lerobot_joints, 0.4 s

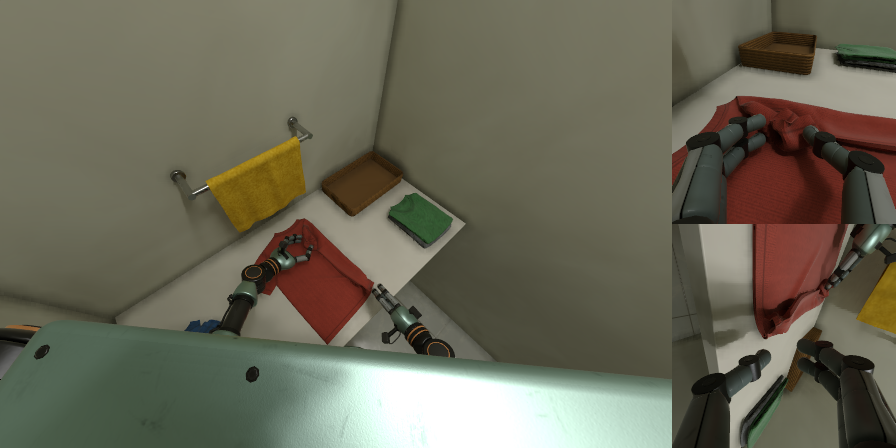R joints -41 -2 108 73 -29 -111, 336 -121 70, 75 47 -46, 17 54 82, 28, tips 0 -23 145, 12 22 146, -12 22 146. L joints -10 5 78 87 -30 -4, 510 162 35, 78 -48 -39, -52 -85 0, 40, tips 0 29 145, 12 -28 146, -12 -28 146. Torso joints 842. Base. Head 5 57. Camera 121 6 790, 54 5 -84, 9 -100 0
{"right_j1.pos": -41.4, "right_j2.pos": -1.8, "right_j3.pos": 108.1, "right_j4.pos": 73.3, "right_j5.pos": -29.4, "right_j6.pos": -110.9, "right_grip.pos": 22, "right_thumb_x.pos": 0.0, "right_thumb_y.pos": -23.0, "right_thumb_z.pos": 145.5, "right_index_x.pos": 11.5, "right_index_y.pos": 22.0, "right_index_z.pos": 146.4, "right_middle_x.pos": -11.5, "right_middle_y.pos": 22.3, "right_middle_z.pos": 146.1, "left_j1.pos": -10.0, "left_j2.pos": 5.1, "left_j3.pos": 78.3, "left_j4.pos": 86.5, "left_j5.pos": -30.1, "left_j6.pos": -4.1, "left_grip.pos": 32, "left_thumb_x.pos": 0.0, "left_thumb_y.pos": 29.5, "left_thumb_z.pos": 145.3, "left_index_x.pos": 11.5, "left_index_y.pos": -27.8, "left_index_z.pos": 146.3, "left_middle_x.pos": -11.5, "left_middle_y.pos": -28.0, "left_middle_z.pos": 146.3, "t1.pos": 841.9, "forward.pos": 0.0, "left.pos": 0.0, "turn_left.pos": 0.0, "pan.pos": 5.0, "tilt.pos": 57.0}

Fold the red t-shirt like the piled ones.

{"right_j1.pos": -41.4, "right_j2.pos": -1.8, "right_j3.pos": 108.1, "right_j4.pos": 73.3, "right_j5.pos": -29.4, "right_j6.pos": -111.0, "right_grip.pos": 23, "right_thumb_x.pos": 0.0, "right_thumb_y.pos": -22.9, "right_thumb_z.pos": 145.5, "right_index_x.pos": 11.5, "right_index_y.pos": 22.1, "right_index_z.pos": 146.3, "right_middle_x.pos": -11.5, "right_middle_y.pos": 22.4, "right_middle_z.pos": 146.1, "left_j1.pos": -16.4, "left_j2.pos": 9.6, "left_j3.pos": 86.4, "left_j4.pos": 88.1, "left_j5.pos": -30.0, "left_j6.pos": -0.6, "left_grip.pos": 32, "left_thumb_x.pos": 0.0, "left_thumb_y.pos": 29.4, "left_thumb_z.pos": 145.3, "left_index_x.pos": 11.5, "left_index_y.pos": -28.0, "left_index_z.pos": 146.3, "left_middle_x.pos": -11.5, "left_middle_y.pos": -28.7, "left_middle_z.pos": 146.1, "t1.pos": 841.9, "forward.pos": -0.2, "left.pos": -0.1, "turn_left.pos": 0.0, "pan.pos": 5.0, "tilt.pos": 57.0}
